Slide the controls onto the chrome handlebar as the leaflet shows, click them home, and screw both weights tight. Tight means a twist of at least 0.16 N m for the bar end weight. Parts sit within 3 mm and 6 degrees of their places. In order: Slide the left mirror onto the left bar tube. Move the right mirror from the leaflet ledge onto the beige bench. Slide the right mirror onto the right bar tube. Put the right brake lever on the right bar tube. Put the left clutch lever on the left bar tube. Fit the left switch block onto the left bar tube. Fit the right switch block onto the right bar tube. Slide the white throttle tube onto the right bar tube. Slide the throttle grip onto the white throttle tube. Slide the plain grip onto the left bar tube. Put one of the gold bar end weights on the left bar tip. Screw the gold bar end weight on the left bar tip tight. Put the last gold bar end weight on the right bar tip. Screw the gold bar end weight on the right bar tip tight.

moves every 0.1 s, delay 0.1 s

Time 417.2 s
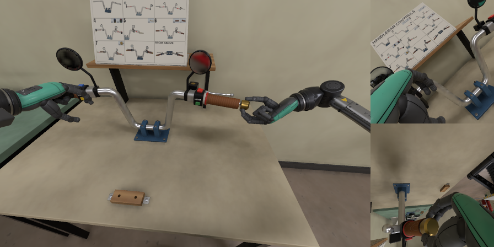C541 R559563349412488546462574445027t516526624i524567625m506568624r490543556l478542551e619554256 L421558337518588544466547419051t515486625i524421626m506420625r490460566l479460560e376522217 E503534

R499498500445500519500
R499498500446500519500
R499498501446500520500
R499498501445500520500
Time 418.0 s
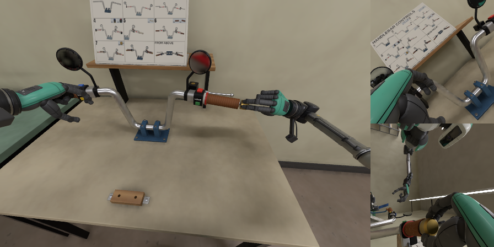C541 R559563349411515543460430441027t517525624i524566625m507568624r490543556l478542551e610561265 L421558337518588544466547419051t515486625i524421626m506420625r490460566l479460560e376522217 E503534

R500499502445501519500i497486496m499489496
R500500502445501519500
R500500502446501519500
R499501502446500519500
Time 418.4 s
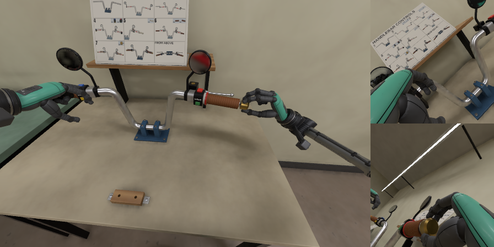C541 R559563349406518531485402510027t517525624i523566625m506567624r490543556l478542551e615562257 L421558337518588544466547419051t515486625i524421626m506420625r490460566l479460560e376522217 E503534

R499501502450500517500
R499501501468500511500
R499501500487501504500
hold
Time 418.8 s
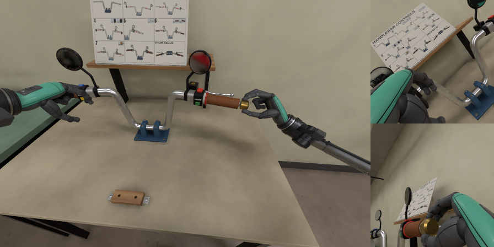C541 R559563350403513522504422562027t516525624i523566625m506567624r490543556l478542551e621559248 L421558337518588544466547419051t515486625i524421626m506420625r490460566l479460560e376522217 E503534

hold
R500500500500500500500t501524492
hold
hold
hold
R500500500500500500500
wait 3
Rt501523493i498487496m500490497
R499500500502500499500t500511497i499494498m500495498
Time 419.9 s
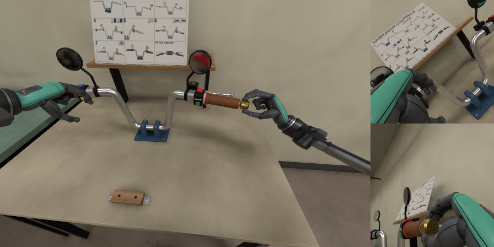C541 R559563349403512522504422563027t516525624i523566625m506568624r490543556l478542551e622559247 L421558337518588544466547419051t515486625i524421626m506420625r490460566l479460560e376522217 E503534

R498501501504500497500t500499500i501500500m500500499
R498501501505500497500i500501500m500501500
R498500500508500497500t500498500i500501500m500502500
R499500500524500492500t499498500i499502500m500502500
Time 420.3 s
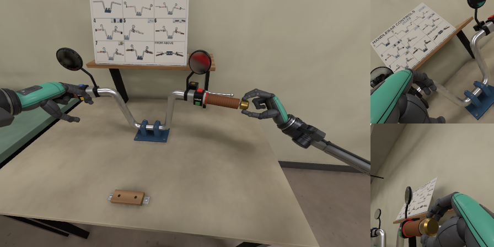C541 R559563350404514523502419559030t516523624i524569626m506569624r490543556l478542551e621559248 L421558337518588544466547419051t515486625i524421626m506420625r490460566l479460560e376522217 E503534

R499499499541500486500t499497500i499502500m500503500
R499499499551500482500t499494500i500508500m500507501r500498503l500499501
R499499498553499481500m501506501r500498506l501498505
R499500498554499481500i501505500r500498506l500499504
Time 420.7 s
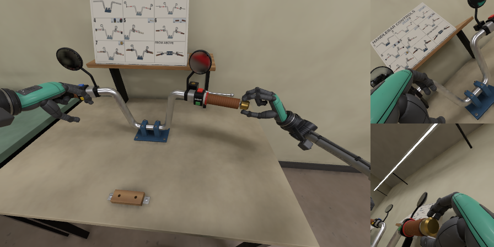C541 R558563349407518533483402506041t515519624i523575626m506575625r490541557l478541552e616563254 L421558337518588544466547419051t515486625i524421626m506420625r490460566l479460560e376522217 E503534

R499500498554499481500r500500503l501498504
R499500499554499481500r500500502l501498503
R500500499554499481500r500500502l501499503
R500501499553499481500r500500502e499486511
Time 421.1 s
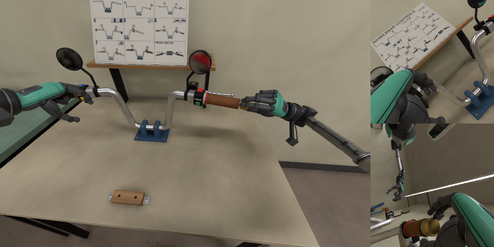C541 R558563349412514545458433438045t515517624i524577626m507577625r490540563l479538557e610562263 L421558337518588544466547419051t515486625i524421626m506420625r490460566l479460560e376522217 E503534

R500501499553499481500r500500502
R501501499554499481500r500500502l500500501
R501501500554499481500
R501501500553500481500
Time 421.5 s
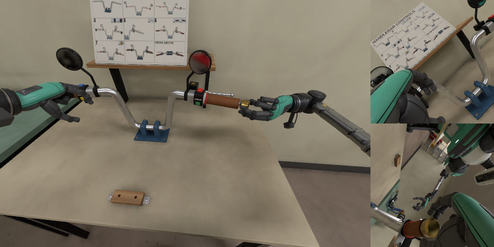C541 R558564349413501550450506414045t515517624i524577626m507577625r490540565l479539559e611558265 L421558337518588544466547419051t515486625i524421626m506420625r490460566l479460560e376522217 E503534

R500501500553500482500
R500501500553499482500
R501500501553499481500
R501500502554500481500
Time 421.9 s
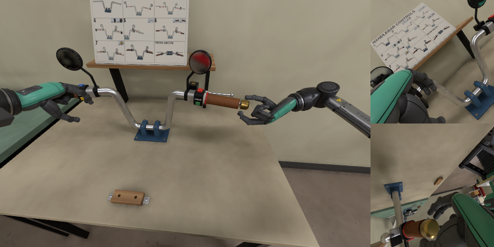C541 R558564349412488545462575446045t515517624i524577626m507577625r490540566l479538559e617556259 L421558337518588544466547419051t515486625i524421626m506420625r490460566l479460560e376522217 E503534

R501500501554500482500e516494472
R501500501553500482500
R501499501553500482500
R501499501553500482500
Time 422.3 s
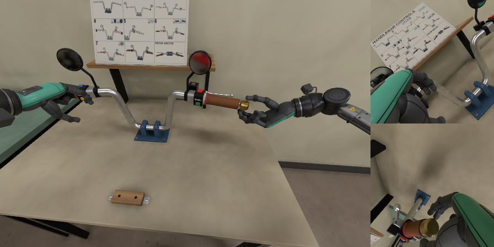C541 R559564350407483531491596525045t515517624i524577626m507577625r490540566l479538559e624554245 L421559337518588544466547419051t515486625i524421626m506420625r490460566l479460560e376522217 E503534

R501499501550500483500
R501499501532501489500
hold
R500499500502501500500
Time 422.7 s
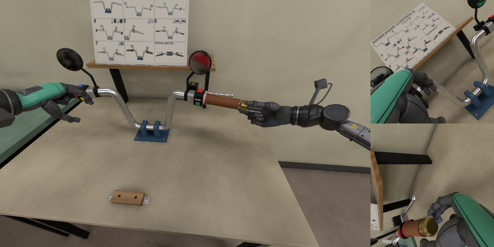C541 R559564350404487524506575566045t515517624i524577626m507577625r490540566l479538559e625556239 L421559337518588544466547419051t515486625i524421626m506420625r490460566l479460560e376522217 E503534

hold
hold
R501500500497500501500t500503500i500496499m500498500
R502500500495500502500t500505500i500494499m500495500
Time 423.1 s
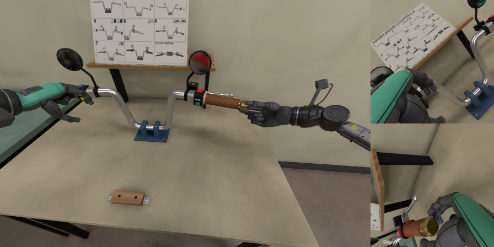C541 R559564350404487524506575566045t515517624i524577626m507577625r490540566l479538559e625556239 L421559337518588544466547419051t515486625i524421626m506420625r490460566l479460560e376522217 E503534

R501500500495500502500i500495500
R500500499496500502500t500504500i500496500m500495500
R500500499496500501500t500504500i500496500m500496500
R500500499492500502500i500496500m500496500
